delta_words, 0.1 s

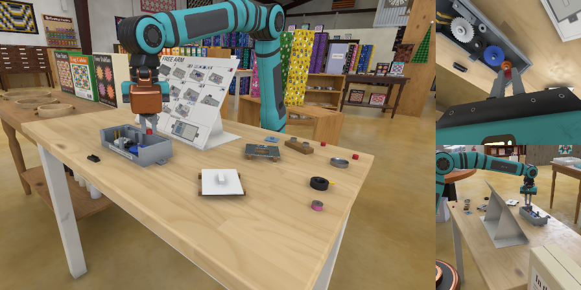R -176 191 597, 1 100 -1, 96 0 27, 15. Base. Camera 277, 1 36 93, 100 -4 0

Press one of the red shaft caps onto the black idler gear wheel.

R left 62 down 8 away 40 tipaway 0 close 15 B500500500
